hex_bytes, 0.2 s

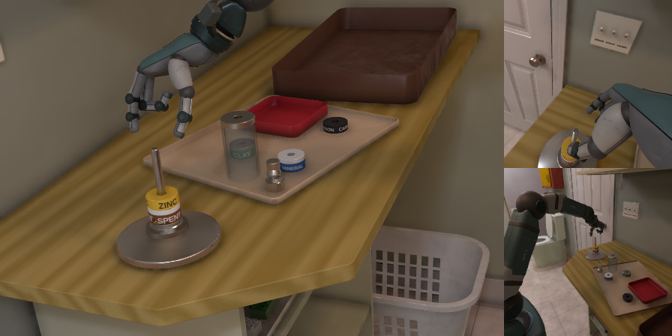R -171 382 996, -22 88 -42, -89 0 46, 40, tips 15 9 124, 16 84 125, 6 44 74. Base. Camera 565, -4 42 91, 100 10 0

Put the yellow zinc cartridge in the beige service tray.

83881C86280E8127E8962800800800800800800800800800800800800
